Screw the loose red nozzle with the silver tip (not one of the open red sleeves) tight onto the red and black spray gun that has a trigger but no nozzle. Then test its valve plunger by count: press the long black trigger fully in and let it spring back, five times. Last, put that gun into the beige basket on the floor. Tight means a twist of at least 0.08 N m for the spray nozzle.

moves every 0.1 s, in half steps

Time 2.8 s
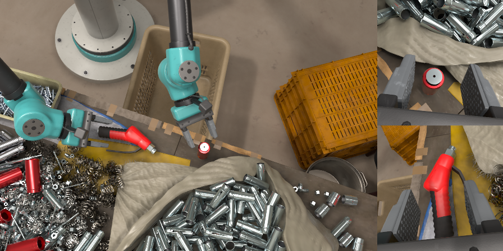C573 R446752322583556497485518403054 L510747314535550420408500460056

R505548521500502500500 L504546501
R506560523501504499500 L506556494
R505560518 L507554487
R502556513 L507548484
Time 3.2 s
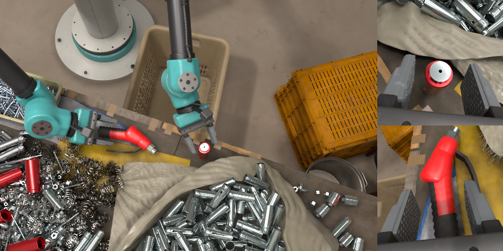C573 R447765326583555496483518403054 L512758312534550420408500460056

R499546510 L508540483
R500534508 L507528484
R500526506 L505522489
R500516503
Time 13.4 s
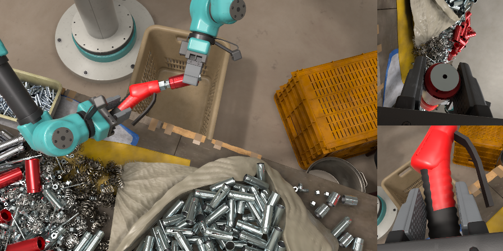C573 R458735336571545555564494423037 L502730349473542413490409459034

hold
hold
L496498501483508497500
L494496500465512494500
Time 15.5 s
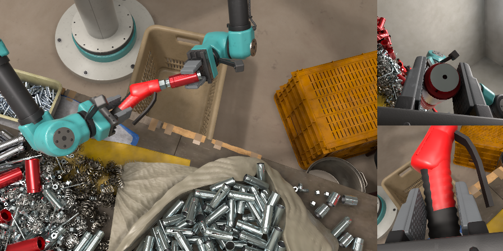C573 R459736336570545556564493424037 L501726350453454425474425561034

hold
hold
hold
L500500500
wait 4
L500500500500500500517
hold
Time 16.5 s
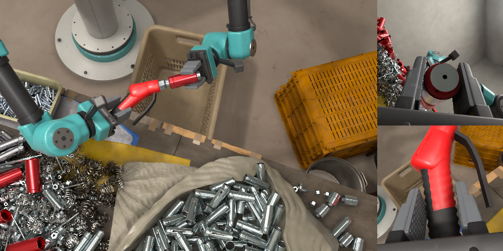C573 R459736336570545555564493424037 L501726350453454425475425561035

hold
hold
hold
hold
L499500501506504497500
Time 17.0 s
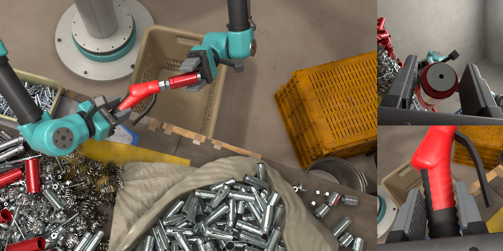C573 R459736336570545555564494423037 L501726350453454425475425561051

L499502501515512493500
L496504501525518488500
L493506502535524484500
L492506500541530484500
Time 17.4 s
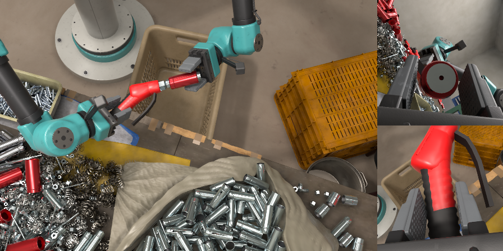C573 R459736336570545555564494423037 L500727350440472425475417550051

L492506500544532487500
L493508502545532488500
L492506503544534489500
L490504504544536492500
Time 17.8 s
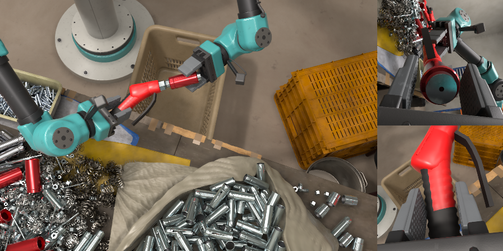C573 R459736336570545555564494423037 L498728351421501439477407527051

L492504506545538496500
L492504506544538501500
L492504506544538503500
L493502504538536504500
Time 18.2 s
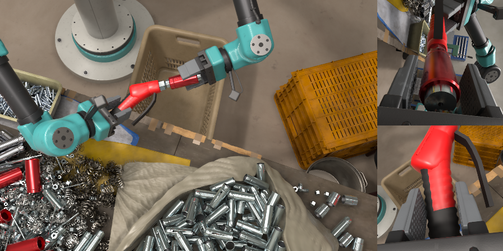C573 R459736336570545555564494423037 L497729352407518468481402501051

L496502504527526504500
L497502503516514504500
L499500501506506503500
L499500501501502501500
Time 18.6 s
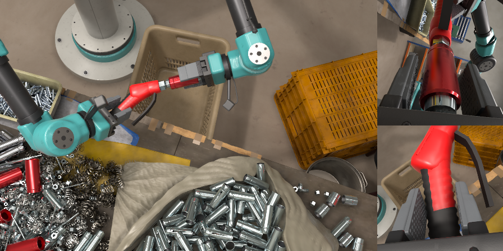C573 R459736336570545555564494423037 L496729353403519483482402489051

hold
hold
L503500494
L506500491500500500460
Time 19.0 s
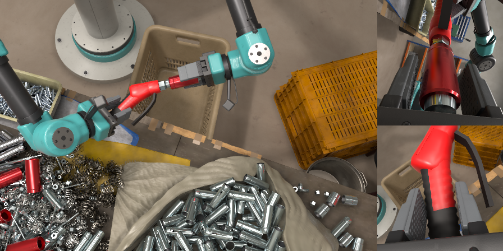C573 R459736336570545555564494423037 L496729352403519483483402490051

L503502494500500500460
L501500499500500500460
L500500500500500500460
hold
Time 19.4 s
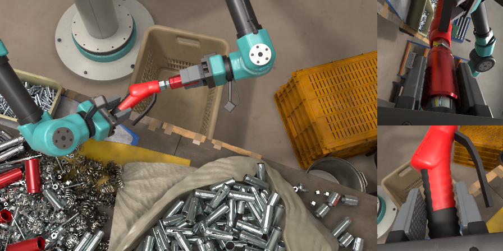C573 R459736336570545555564494423037 L497729351403519483483402489033

hold
L500500500493502499500
L500500500459508494500
L500500500423516487500
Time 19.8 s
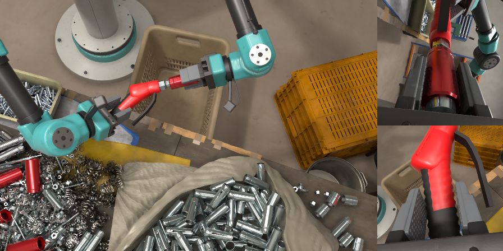C573 R459736336570545555564494423037 L497729351403519483480402504033

L500498500408518483500
L500500500403518482500
L500500500403520482500
L500500500402520483500
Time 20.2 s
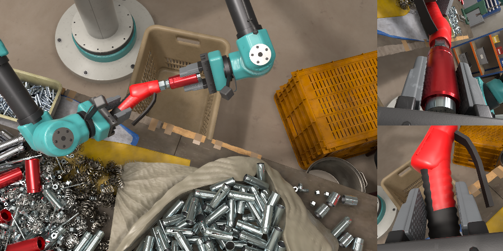C573 R459736336571545555564493423037 L497729351403519484475432569033

L500500500401520482500
L500500500401518482500
L500500500403518482500
L500500500405518483500
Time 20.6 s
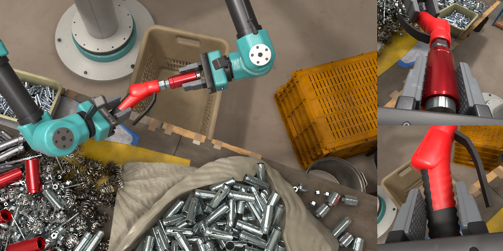C573 R459736336570545555564493424037 L497729352403519484484502599033

L499500499405518483500
L500500497403518482500
L501500499403518482500
L500500500403518482500
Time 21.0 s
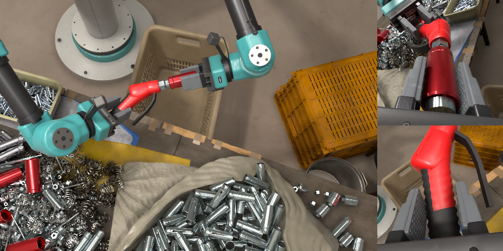C573 R459736336570545555564493424037 L496729351403519484501568573033

L500500500402518483500
L501500499401518482500
L501500499402516483500
L500498500402516483500
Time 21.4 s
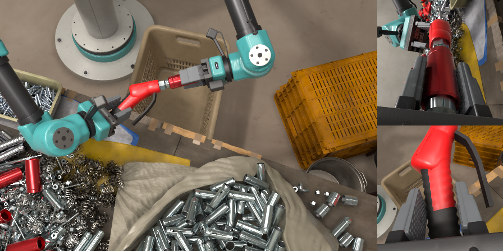C573 R459736336570545555564493424037 L496729352403519484518598506033

R500500500501502499500 L501498499403516482500
L500498497402518483500
L500500497402518483500
L500500500411516486500
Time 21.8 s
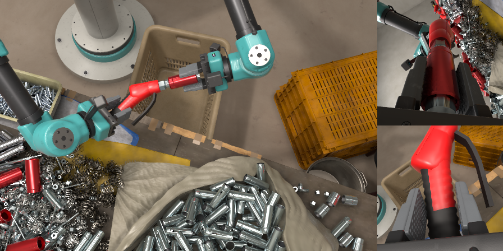C573 R459736336570545555564494424037 L496729351403520485525573436033

L500500500445508491500
hold
L501498499496498501500
hold
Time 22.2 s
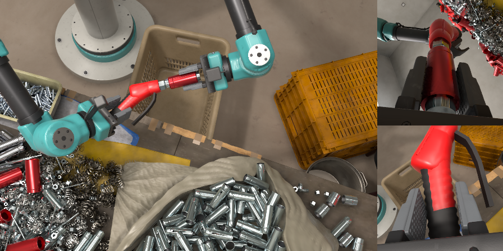C573 R459736336570545555564494424037 L496729352403520484524554419033

hold
L501500499500498503512
hold
hold
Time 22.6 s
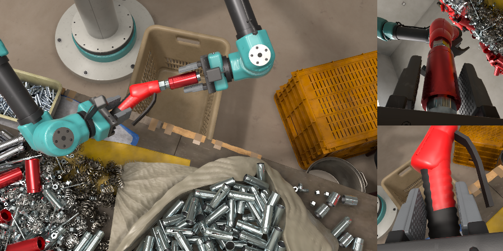C573 R459736336570545555564494423037 L497729351403519484524554419045

L500500500500498500500
L500500500507498501500
R500498500 L500500500540492508500
L500500500578484514500
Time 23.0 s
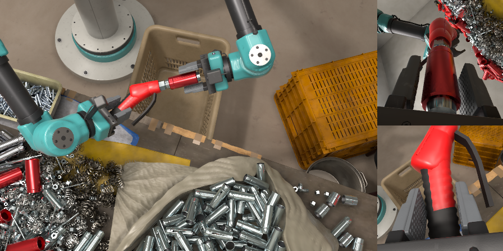C573 R459736336570545555564494423037 L497729351403519483525570434045

L500500500594482515500
L500500500598480517500
L497500500597480518500
L500498500597480518500
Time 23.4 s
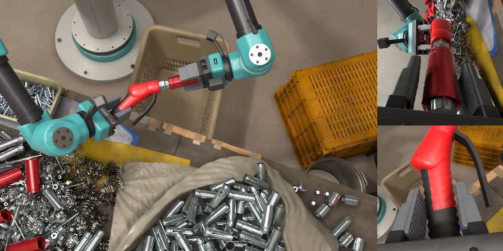C573 R459736336570545555564494423037 L496729351403519483519598503045

L500502500597482518500
L500502500598482517500
L500500500595480517500
L500498500597480518500
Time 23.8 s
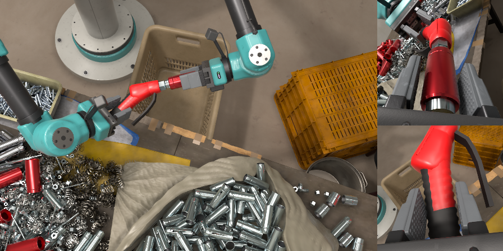C573 R459736336570545555564494423037 L496729351403519483502572570045

L500500500599480518500
L500502500598482517500
L500498500595482517500
L500500500597480518500
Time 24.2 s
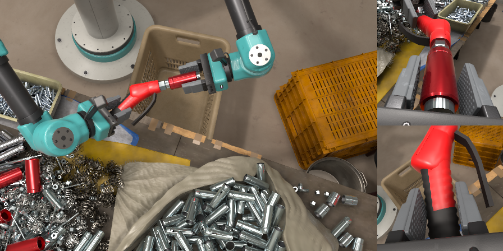C573 R459736336570545555564494423037 L496729351403519484484504599045

L500500500598480517500
L500500500595480517500
L500500500598480517500
L500500500595482517500
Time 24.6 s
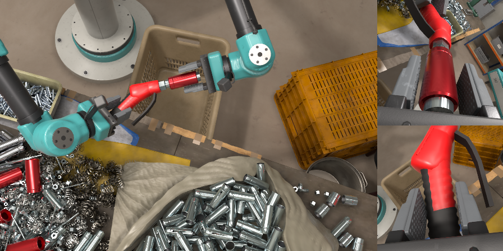C573 R459736336570545555564494423037 L497729351403519483475435572045

L500500500597480518500
L500500500597480518500
L500500500595482517500
L500500500592482517500
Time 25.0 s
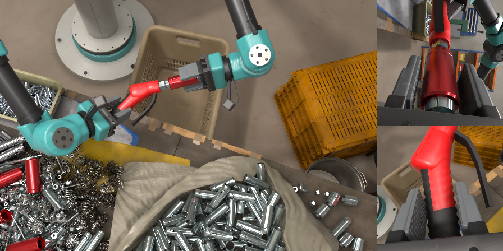C573 R459736336570545555564494423037 L496729351403519483480402506045

L500500500557488510500
L500500500
L500500500503500500500
L500500500500500500460
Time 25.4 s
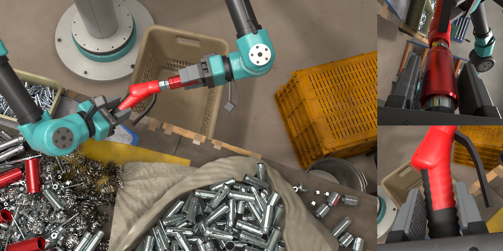C573 R459736336570545555564494423037 L497729351403519483483402489045

L500500500500500500460
L500500500500500500460
L500500500500500500467
L500500500493502499500
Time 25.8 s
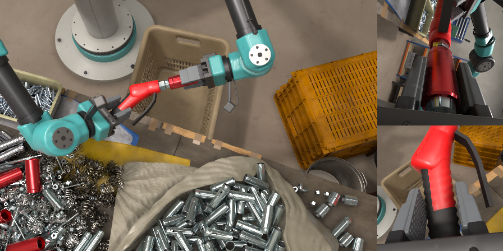C573 R459736336571545555564494423037 L496729351403519483483402489033

L500500500457508492500
L500500500422516486500
L500500500408518483500
L500500500405518483500
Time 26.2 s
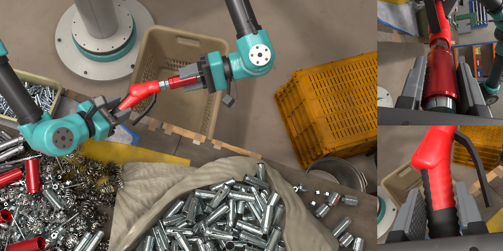C573 R459736336571545555564493423037 L496729351403518483476415546033

L500500500403518482500
L500500500402520481500
L500500500402518481500
L500500500403518482500
